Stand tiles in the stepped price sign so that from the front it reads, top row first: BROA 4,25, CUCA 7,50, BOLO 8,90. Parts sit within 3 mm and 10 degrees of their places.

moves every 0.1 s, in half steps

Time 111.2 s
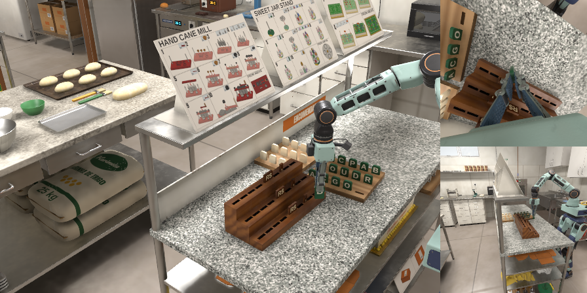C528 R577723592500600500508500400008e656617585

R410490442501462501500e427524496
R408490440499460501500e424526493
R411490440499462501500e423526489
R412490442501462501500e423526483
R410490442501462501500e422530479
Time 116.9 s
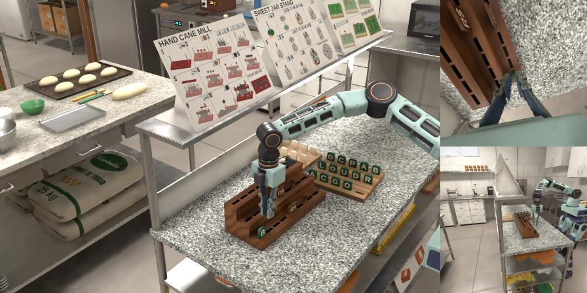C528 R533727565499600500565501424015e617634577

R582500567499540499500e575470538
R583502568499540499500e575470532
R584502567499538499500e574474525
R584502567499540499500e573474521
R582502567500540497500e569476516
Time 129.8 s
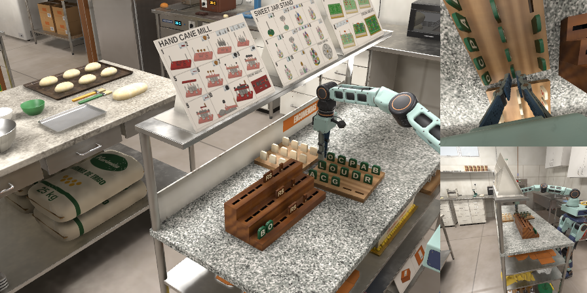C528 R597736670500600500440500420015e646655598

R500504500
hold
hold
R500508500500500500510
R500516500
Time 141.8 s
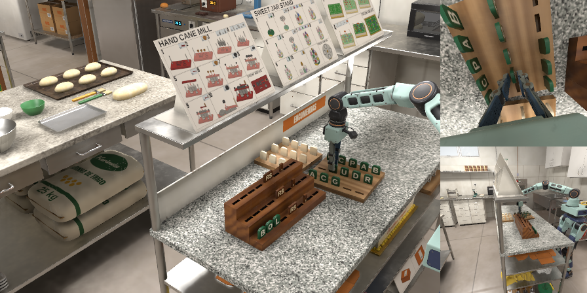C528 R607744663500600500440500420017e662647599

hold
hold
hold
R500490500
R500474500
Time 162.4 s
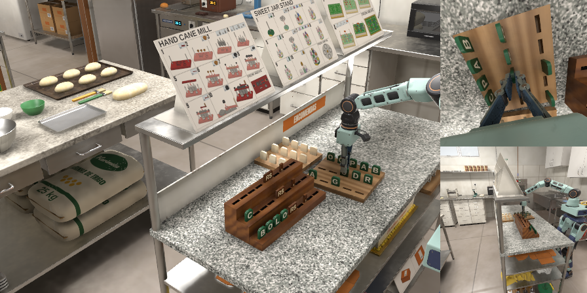C528 R618743655500600499440500420008e674639598

hold
hold
R500498500
R500484500
R500464500
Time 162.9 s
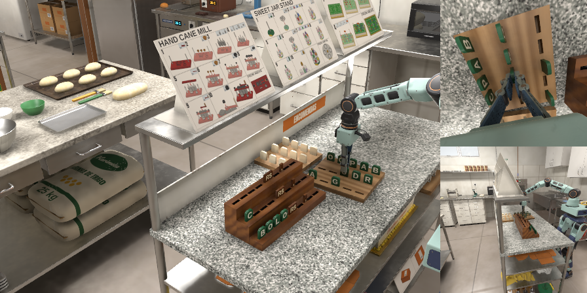C528 R618742655500600500440500420008e674638597

R499442499
R490430492500496500500
R466442471500484500500e494468487
R440464449500474500500e483478491
R425476438500468500500e471480491
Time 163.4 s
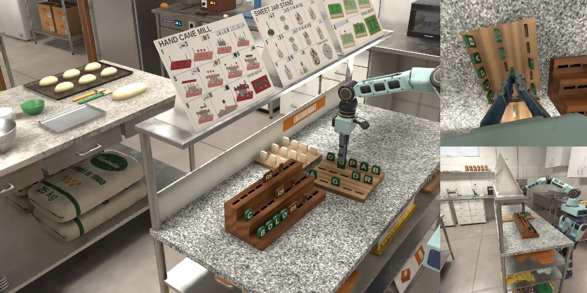C528 R611728649500600500449500414008e673630594

R423482435499466499500e466484493
R421482436499466499500e463490495
R424484437500466500500e462492494
R424484437499466501500e461492492
R424484437499466501500e459496494
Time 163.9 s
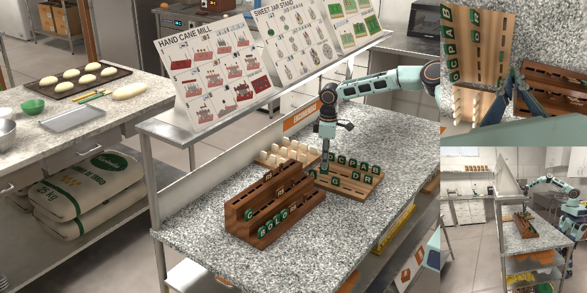C528 R590723632500600500479500402008e663626592

R422484438500466500500e456498494
R423484435500466500500e452500492
R424484437500468500500e451500490
R424484437499466501500e448504490
R424484437499466501500e447506489
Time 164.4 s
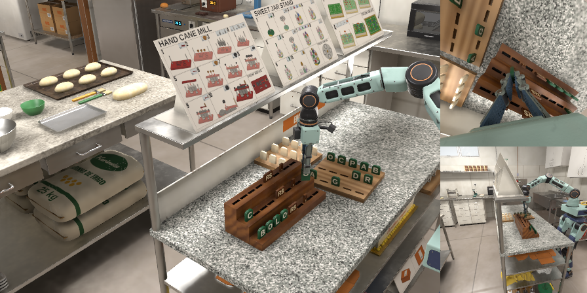C528 R571719616500600500508500400008e649626589

R424484437500466500500e445508487
R424484439501466501500e441510486
R425490438501468501500e439512483
R423494435500466500500e435518478
R423498435500466500500e432520475
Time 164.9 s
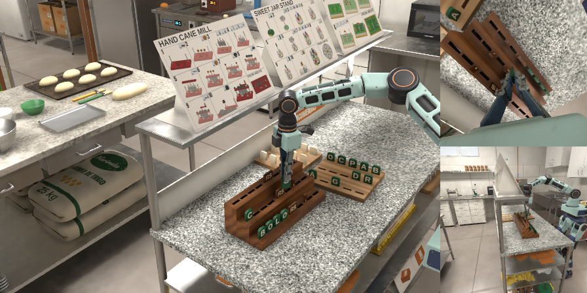C528 R548715597501600500542500409008e633630584

R423504435501466501500e433522474
R422508438500466503500e432524470
R427508440500468503500e432528467
R435510446501472501500e441528467
R447514456501476501500
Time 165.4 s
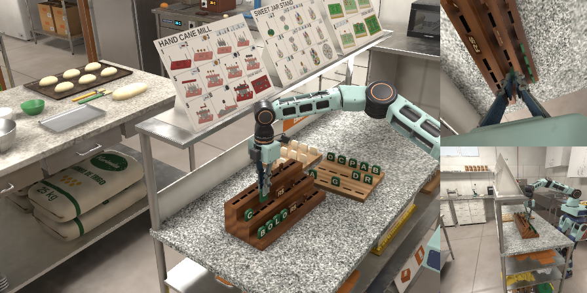C528 R527717581501600500568500427008e614637576

R462520470501484501500
R481524485499492501500
R492524494499496501500
R499518499
R500512500
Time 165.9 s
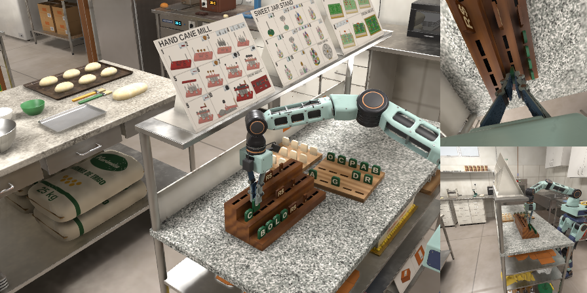C528 R522723576500600500574500433008e609641573

R501508501
hold
R500502500
hold
R500502500
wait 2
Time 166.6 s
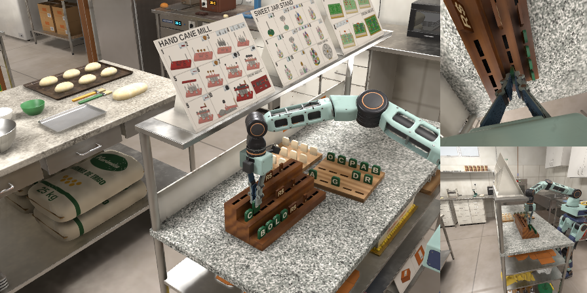C528 R522724576500600500574500433008e609642573

hold
R500502500
R503506500
R503508500
R501510501
R500512500
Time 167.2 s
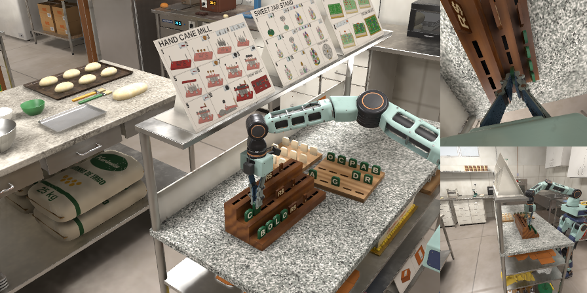C528 R522726576500600500574500433008e609642573

R500512500
R500512500501500499500
R500512500
R500512500
R500508500
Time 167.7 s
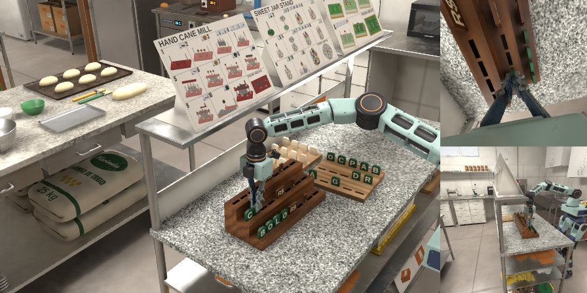C528 R522729576501600500574500433008e608644573

hold
hold
R500502500500500500510
R500502500500500500507
hold
hold
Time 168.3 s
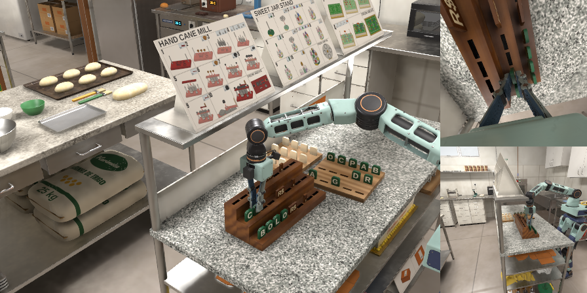C528 R522730576500600500574500433015e608644573

R500492500
R500476500
R501456501e506486500
R503434503
R516436518500508500500
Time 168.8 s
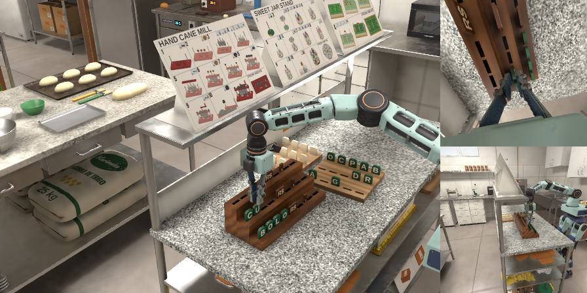C528 R523723576500600500574500433015e610640573

R542462543500518500500
R562490566500526500500
R568504576499530499500e562488541
R568508573497530500500
R570512572499530499500
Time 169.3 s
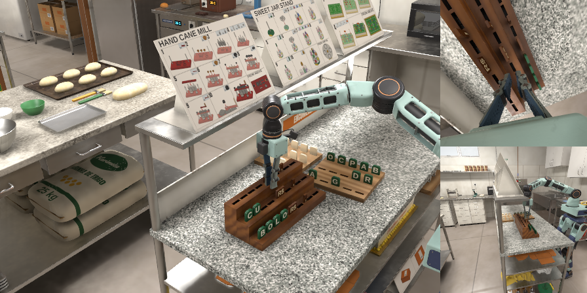C528 R538717593500600500556500417015e624634582

R570510572500530500500
R567508571500530500500e557494527
R570510574499530499500e553500525
R570512574499530499500e551498521
R568510573500530500500e549498518
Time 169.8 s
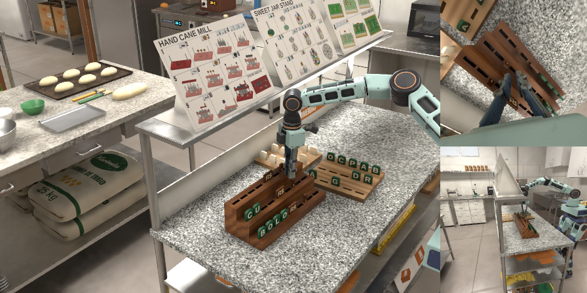C528 R557719613500600500530500405015e640632589

R570508574501530499500e547500517
R570508574501530499500e543502515
R568510573500530500500e542504513
R570510574500530500500e539508513
R570510574500530500500e535508512
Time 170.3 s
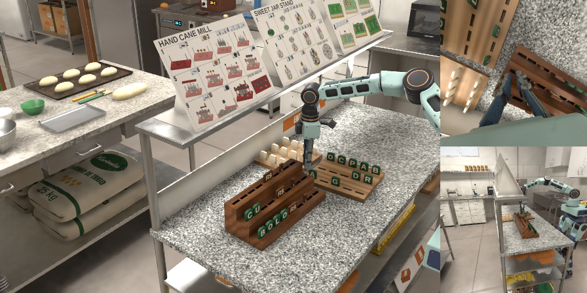C528 R576722633500600500502500400015e652633593

R570510574500530500500e532512512
R567510571500528500500e526514511
R570510574501530499500e526518511
R570510574501530499500
R570510574501530499500
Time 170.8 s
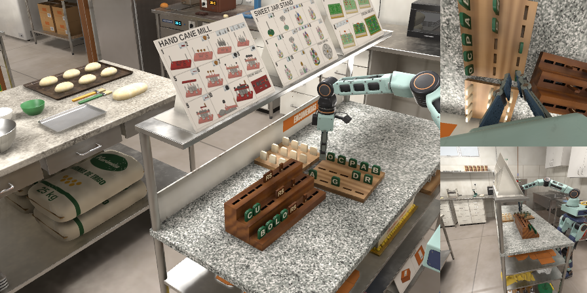C528 R593724651500600500476500403015e659637596

R570508574500530500500
R568510573500530500500
R568510573501530499500
R566514570501528499500
R556518562501526499500
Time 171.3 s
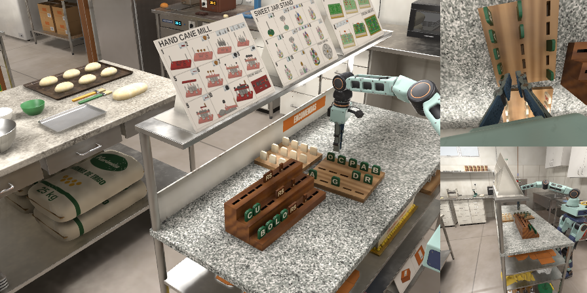C528 R614727673500600499448499415015e659647599

R543528548503520500500
R521536524
R508534509501502499500
R500524503
R499514501
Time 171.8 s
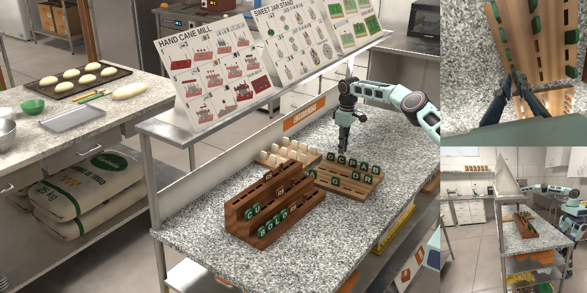C528 R620735680500600500440499420015e657656601

hold
hold
R500500500
hold
R500504500500500500510
R500512500
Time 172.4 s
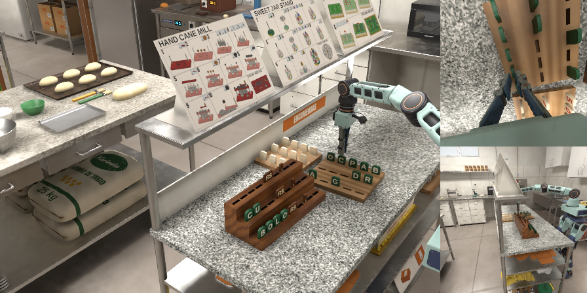C528 R620736680500600500440500420016e657656601

R499520499
R500522500
R500522500e507518502
R500520500e504514502
R500516500e500508500
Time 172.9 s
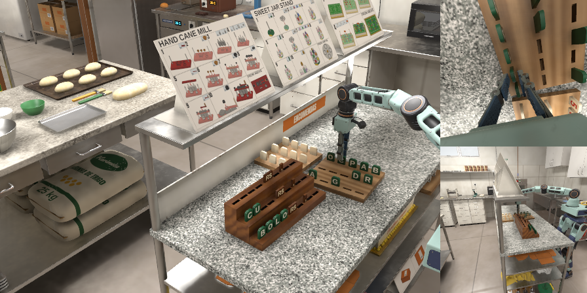C528 R620742680500600500440500420025e657660601

R499506501
R500504500
R500502500
hold
hold
hold
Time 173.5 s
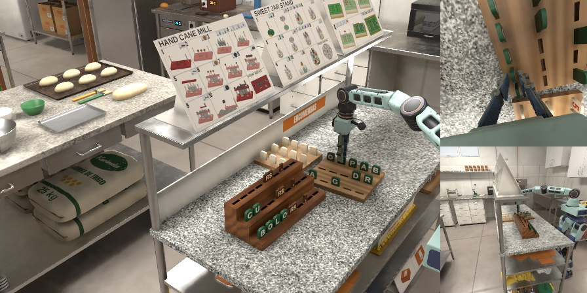C528 R620743680500600500440500420025e657660601

R500500500500500500475
hold
hold
hold
hold
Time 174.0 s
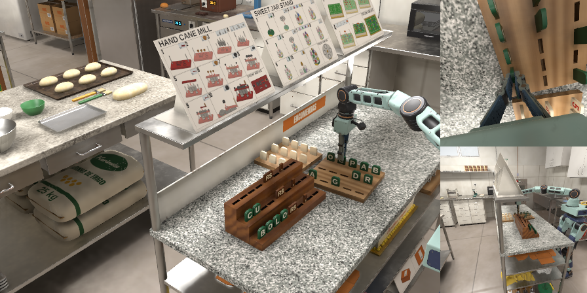C528 R620743680500600500440500420008e657660601

hold
R500492500
R500476500
R499456499
R497436494500498500500
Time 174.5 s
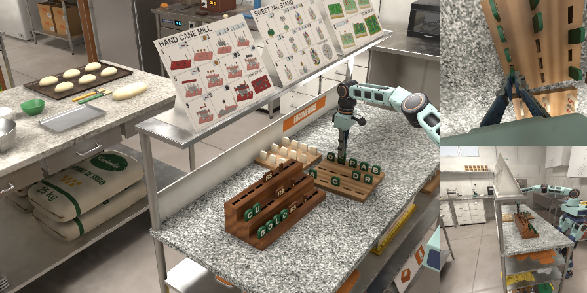C528 R620736680500600500440500420008e657657601

R481434479500492500500
R454450452500480500500
R434470430500470500500e519444491
R428478423499466499500
R428478423499464501500
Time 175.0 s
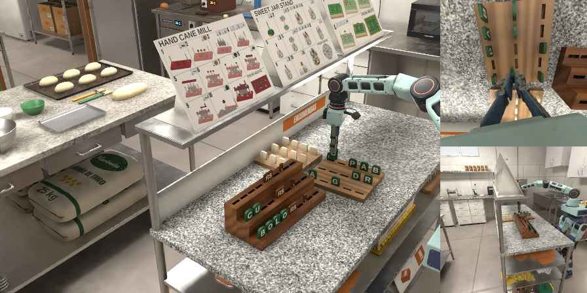C528 R605726664501600501461501408008e661642598

R428480423499466501500
R426480421499466501500e486470488
R425480422497466500500e479480489
R429480424497466500500e474482489
R429482424497468500500e474482486
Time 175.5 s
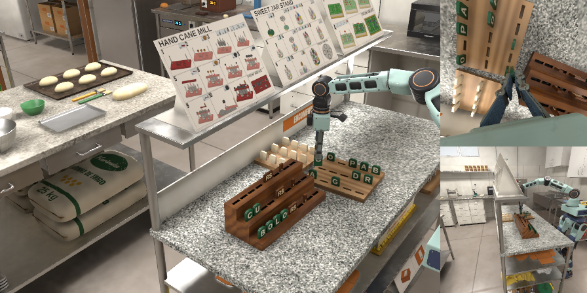C528 R585720643500600500493500400008e657634594

R428480423500466500500e470484487
R426480424500466500500e464488487
R427482425499466501500e461490487
R428484423499466501500e458494487
R428488423500466500500e454498485
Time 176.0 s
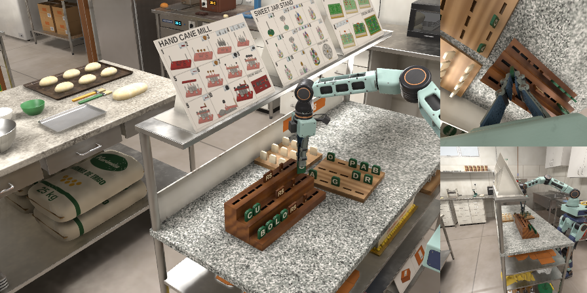C528 R565715622500600500525500403008e647630591

R425494420500466500500e448502485
R423498421500466500500e447506483
R425500422499466501500e443510481
R428500423499466501500e443512479
R428498423500466500500e442512474
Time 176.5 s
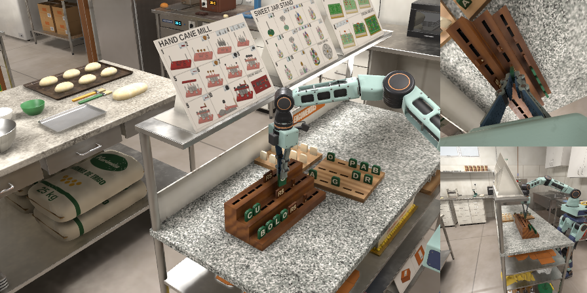C528 R547715603500600500552500414008e632632585

R429502424501466501500e439516474
R434510433501470501500
R446518443500476503500
R460526458499482501500
R474528475500488500500
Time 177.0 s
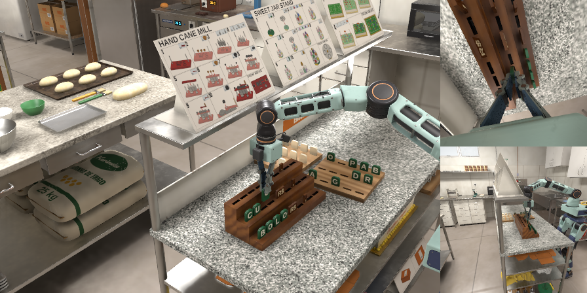C528 R530719585501600500573500431008e617637578

R488528487501494501500
R496524496
R500516500
R500510500
R500506500
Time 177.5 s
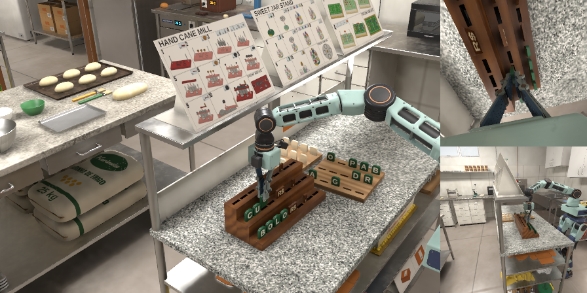C528 R529724584500600500574501432008e616639578

hold
R500502500
R500502500499500499500
hold
hold
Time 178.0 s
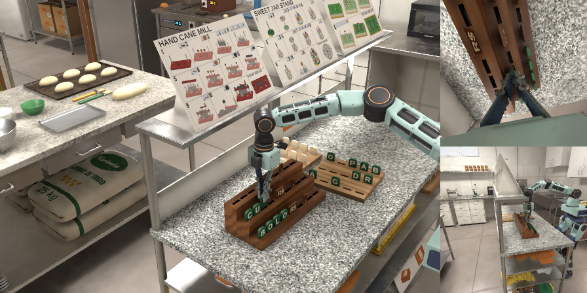C528 R529724584500600500574500432008e615640578

hold
R501502499
R501504499
R501506499
R501508499
R501512499
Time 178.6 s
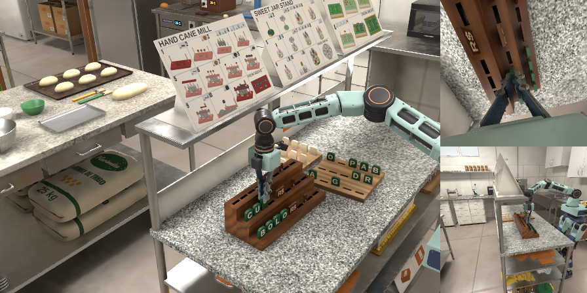C528 R529726584500600500574500432008e615640578

R500512500
R500512500
R500510500
R500510500
R500510500e501510504
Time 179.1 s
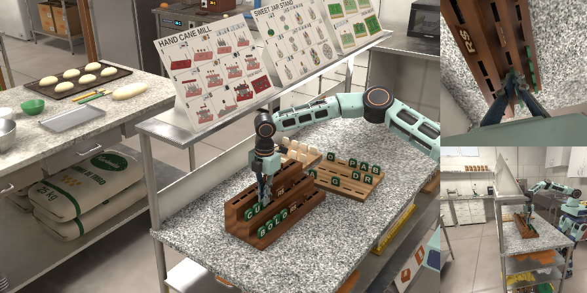C528 R529729584500600500574500432008e615641579

hold
hold
R500502500500500500510
R500502500500500500507
hold
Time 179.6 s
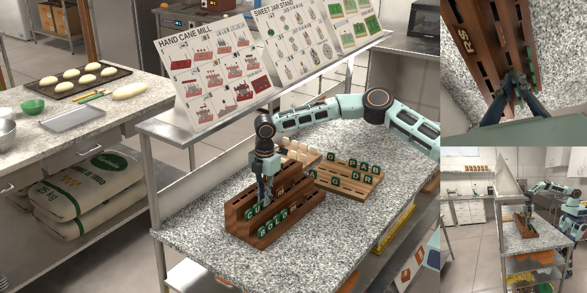C528 R529730584500600500574500433015e615642579

hold
R500498500
R500486500
R500470500
R501446501
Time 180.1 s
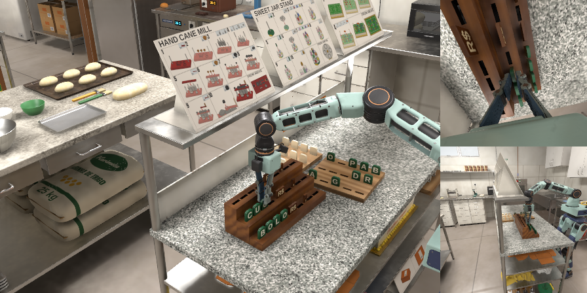C528 R529727584500600500574500432015e616641579

R507430505500502500500
R533446524500512500500e533468510
R564476547500524500500e558474531
R583500562499532499500e573476536
R587508564499532499500e575478532
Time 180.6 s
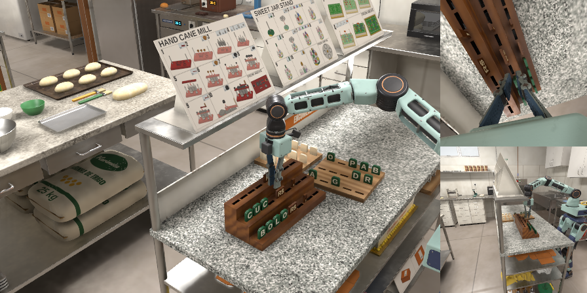C528 R541716593500600500562500422015e628632583

R585510561500532500500e574480528
R586510562500534500500e574482525
R586510563499532499500e568486519
R584510564499532499500e566488516
R585510564499532499500e563490513
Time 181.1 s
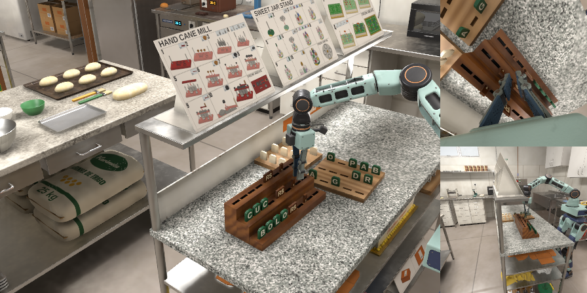C528 R565719610500600500536500407015e647627589

R586510562500534500500e563490510
R585510561500532500500
R583510562499532499500
R587510564500532497500
R587510564501532499500e552500504
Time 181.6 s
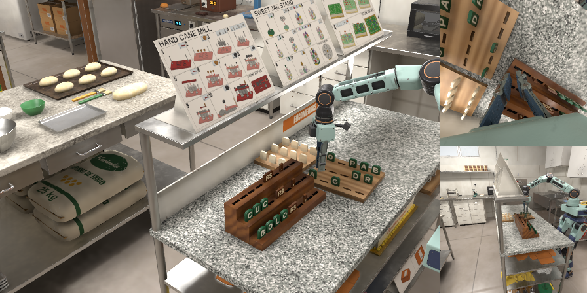C528 R588722627500600500505500400015e664625591

R585510561500532500500e552504504
R584512564500534500500e547506504
R584510564500534500500e542506502
R586510562500532500500e540508502
R585510561501532499500e535512503
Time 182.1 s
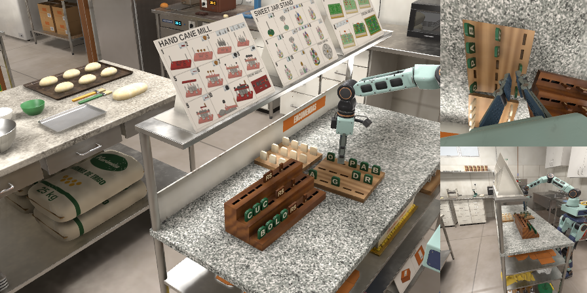C528 R612725644499600500474500404015e677627592

R583510562501532499500
R584510564500532500500
R585510561500532500500
R576516555501528499500
R565520549501524499500e518528511
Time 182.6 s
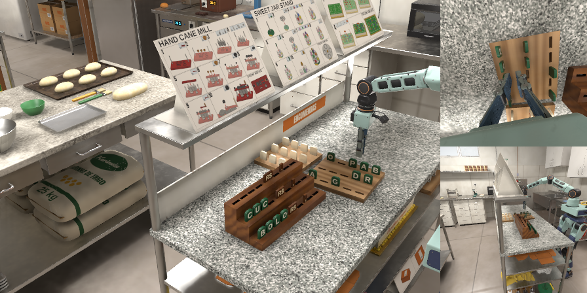C528 R635728660500600500447500415015e684631593

R542530532500516500500
R518538514500508500500
R503534503
R500522500
R500508500
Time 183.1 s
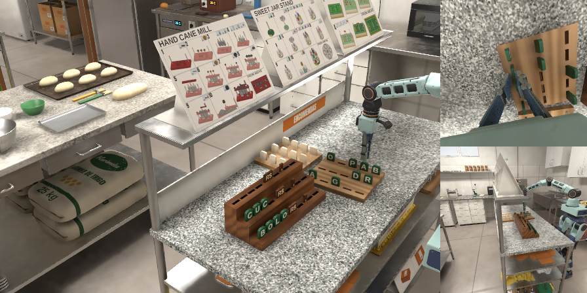C528 R640735665500600499440499420015e686637596

hold
hold
R500500500
R500502500500500500510
R500508500
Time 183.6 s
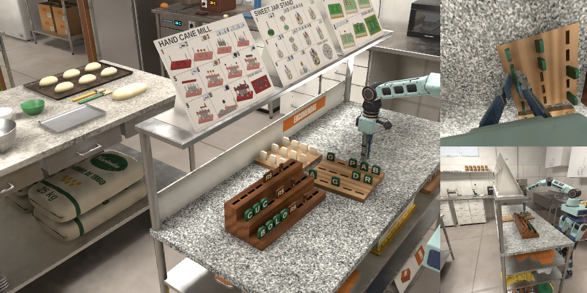C528 R640736665500600500440500420015e686637596

R500516500
R500520500
R500524500
R500522500
R500518500
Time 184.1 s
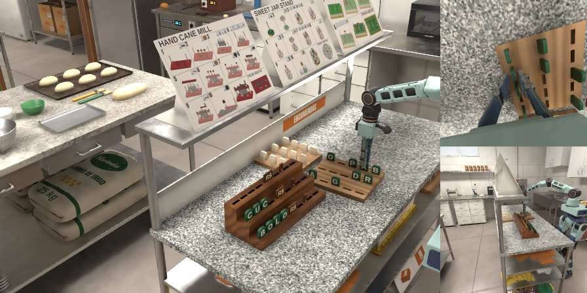C528 R640741665500600500440500420025e685640597

R500512500
hold
R499502499
hold
hold
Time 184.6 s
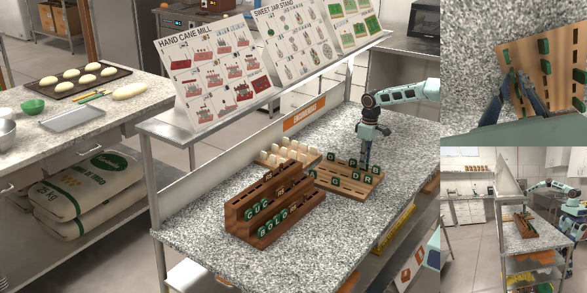C528 R640743665500600500440500420025e685641597

R501500501500500500475
hold
R500500500
hold
hold
